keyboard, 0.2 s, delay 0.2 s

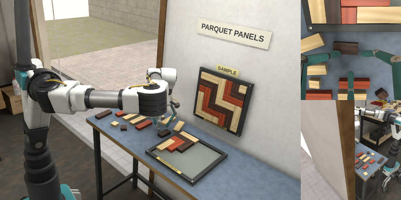R 91 741 1148, -6 100 6, -97 -4 -26, 57, tips 0 -35 200, 30 17 200, -31 17 199. Base. Camera 797, 2 46 89, 100 -5 0

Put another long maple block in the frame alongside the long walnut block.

> a35 f3 w32 k1 l1
